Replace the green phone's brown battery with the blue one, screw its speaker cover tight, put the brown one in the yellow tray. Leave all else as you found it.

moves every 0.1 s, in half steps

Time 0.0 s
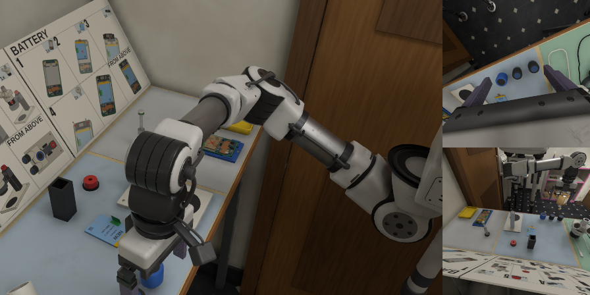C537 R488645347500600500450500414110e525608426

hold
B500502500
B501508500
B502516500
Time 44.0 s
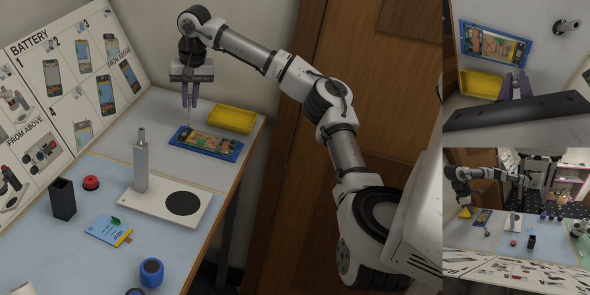C537 R493659494500600500403500474014e569623451

R500502500500410500500
R500502500500436500500
R500494500500466500500
R500486500500492500500
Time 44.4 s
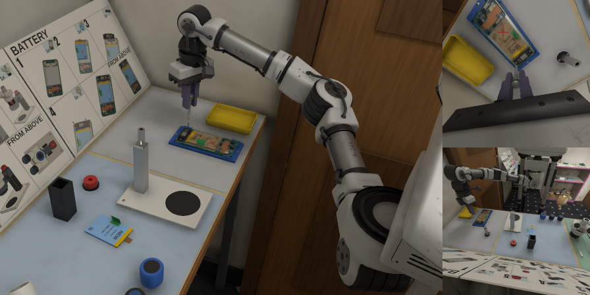C537 R493659494500600500427500432014e569624451

R500486500500522500500
R500494500500550500500
R498500502500580500500
R498500500500604500500
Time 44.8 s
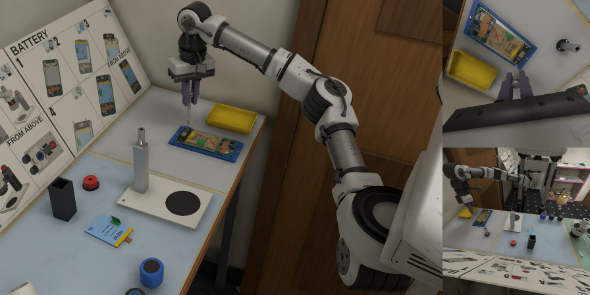C537 R493657495500600500408500460014e568622451

R500500500500614500500
R502500500500616500500
R500500500500618500500
R500498500500618502500
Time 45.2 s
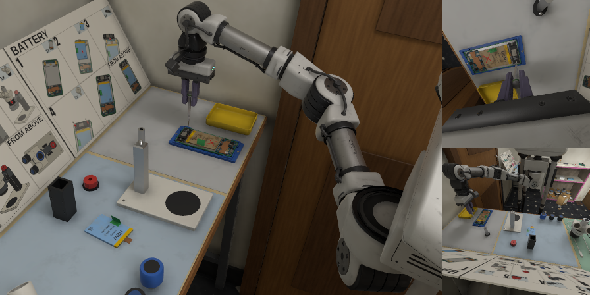C537 R493657495500600500409500542014e568621451

R500498500500616502500
R500500500500616500500
R500500500500618500500
R500500500500618500500
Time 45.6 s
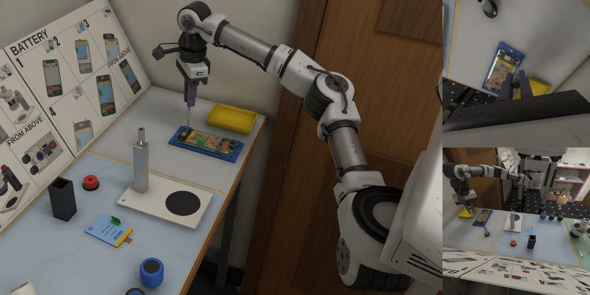C537 R493657494500600500472500596014e569619450

R500500500500618500500
R500498500500616500500
R500500500500616500500
R502500500500618500500
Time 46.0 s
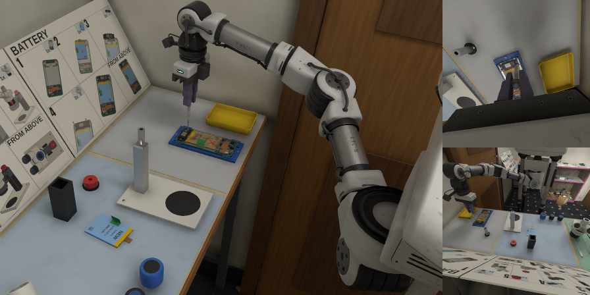C537 R493657495500600500555500584014e569616449

R500500500500618500500
R500498500500618500500
R500498500500618500500
R500500500500616500500
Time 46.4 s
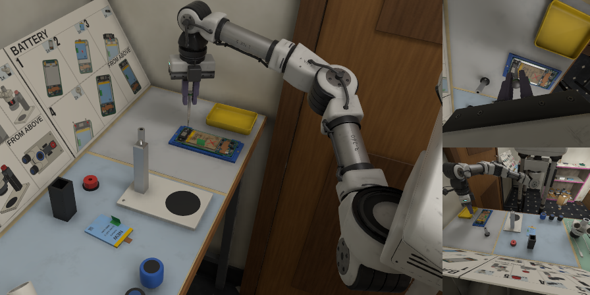C537 R493657494500600500599500513014e569614448

R500500500500616500500
R500500500500618500500
R500500500500618500500
R500498500500616500500
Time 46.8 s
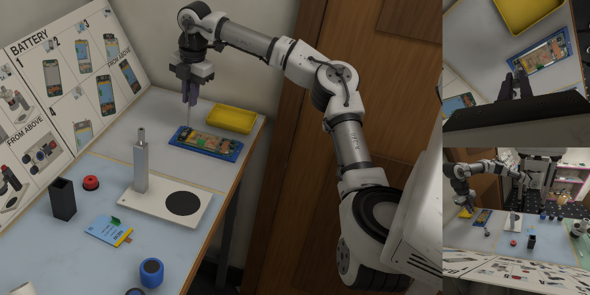C537 R493657495500600500575500433014e569611447

R500498500500616498500e497492494
R500500500500612500500
R500500500500590500500
R502500500500564500500
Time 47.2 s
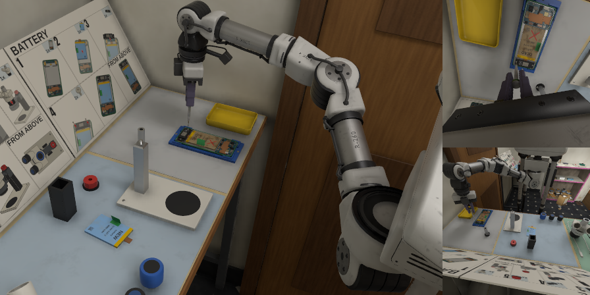C537 R493656495500600500501500400014e568608446

R500500500500534500500
hold
hold
R500500498500500500500
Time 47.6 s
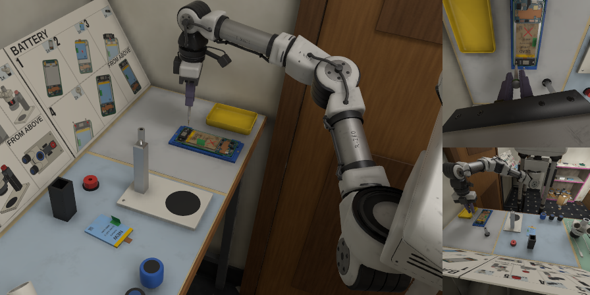C537 R493657495500600500491500400014e568608446

hold
hold
hold
R500506500
R500512500
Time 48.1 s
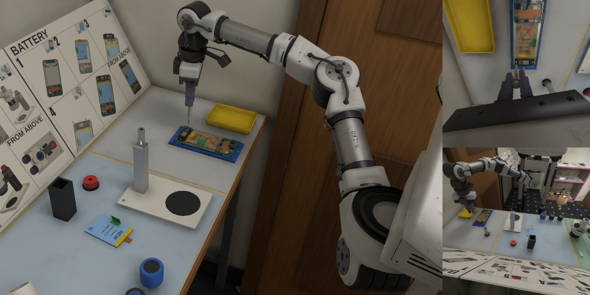C537 R493657494500600500491500400014e568608446

R500516500
R500512500500496500500
R500506500500476500500
R500504500500452500500
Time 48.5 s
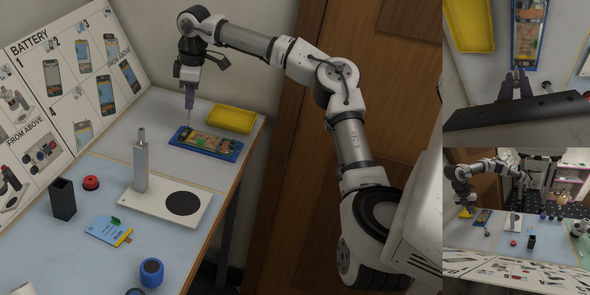C537 R493659494500600500498500400014e569609446

R500504500498420500500
R500504500498396500500
R500504500500386500500
R500504500500384500500
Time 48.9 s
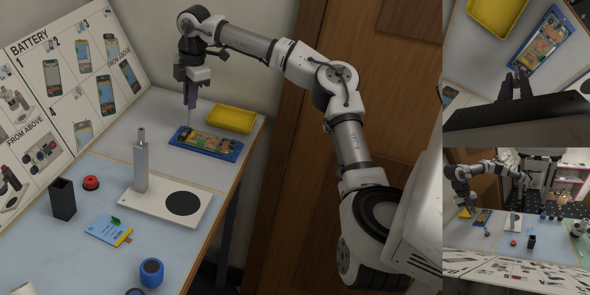C537 R493659494500600500561500421014e569611448

R500504502500382500500
R500504502498382500500
R500504502498384500500
R498504500500384500500
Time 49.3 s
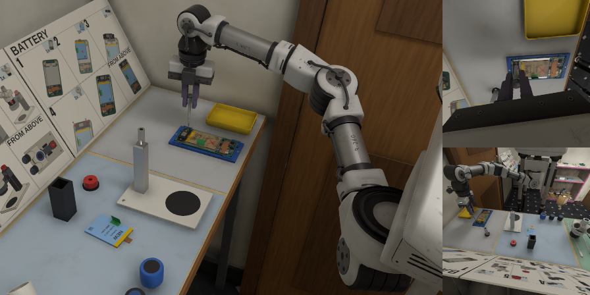C537 R493659495500600500600500494014e569615449

R500504500500382500500
R500504500500382500500
R500504500498382500500
R500504500498382500500
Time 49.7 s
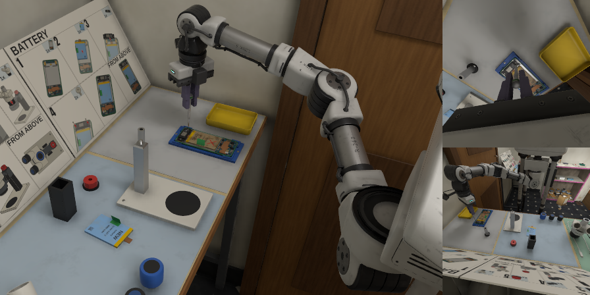C537 R493659495500600501570499571014e570617450

R500504500498382500500
R500504500498384500500
R500504500498384500500
R500504500500382500500
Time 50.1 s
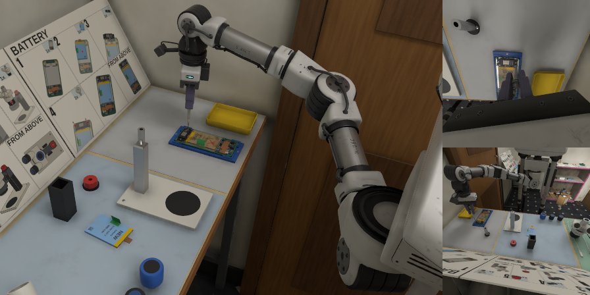C537 R493659495500600500494500600014e570619450

R500502500500382500500
R500502500498382500500
R500502500498384500500
R500502500500384500500
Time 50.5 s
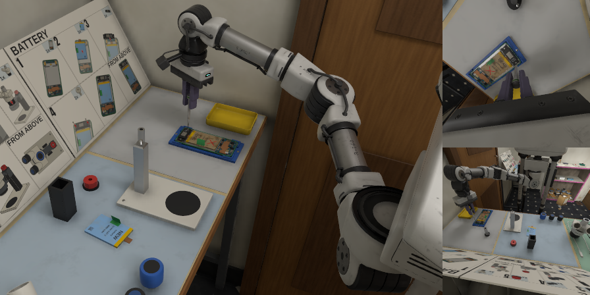C537 R493659495499600500421500561014e570621451

R500502500500382500500
R500502500500382498500
R500502500500384498500
R500502500500390500500
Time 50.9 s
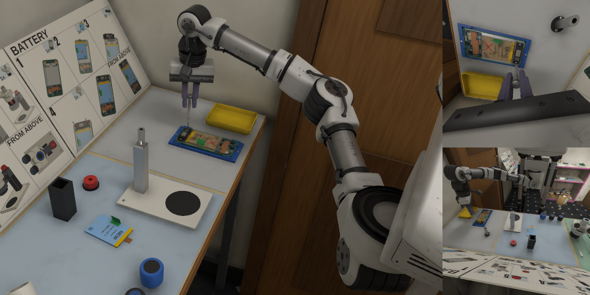C537 R493659494500600500405500470014e569623451

R500502500498412500500
R500502500500438500500
R500494500500466500500
R500486500500492500500
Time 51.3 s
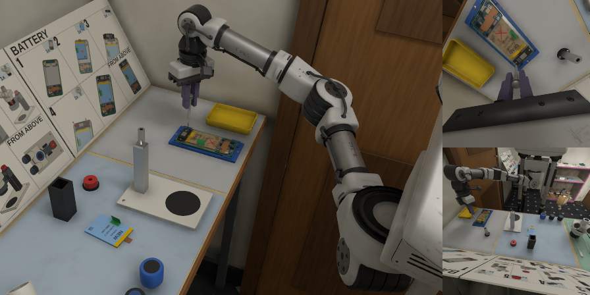C537 R493659494500600500423500436014e569623451

R500486500500524500500
R500494500500550500500
R500500500500580500500
R498500500500602500500
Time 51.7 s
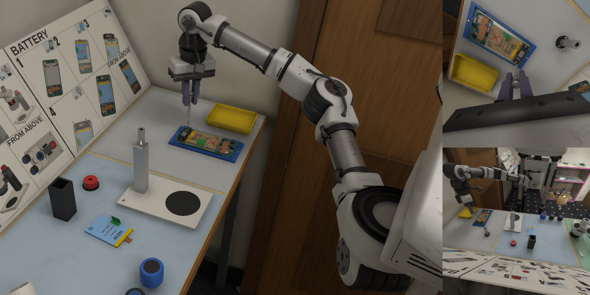C537 R493657495500600500406500466014e569622451

R500498500500612500500
R500500500500616500500
R500500500500616500500
R500500500500616500500
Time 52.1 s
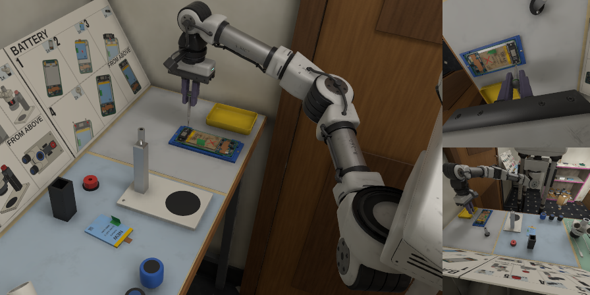C537 R493657495500600500412500547014e569620451

R500498500500616500500
R500500500500616500500
R500500500500616502500
R500500500500616500500
